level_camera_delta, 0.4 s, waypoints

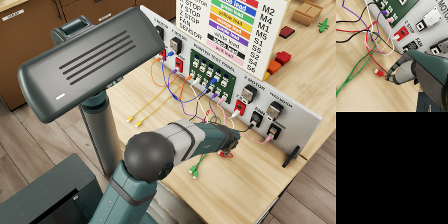R 213 962 574, 4 99 -10, 59 6 81, 0, tips 15 36 125, 16 57 126, 6 44 74. Base. Camera 1009, -1 78 62, 100 1 0

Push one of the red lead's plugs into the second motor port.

R489510503498492496500t500500500i500500500m500500500 B500500500
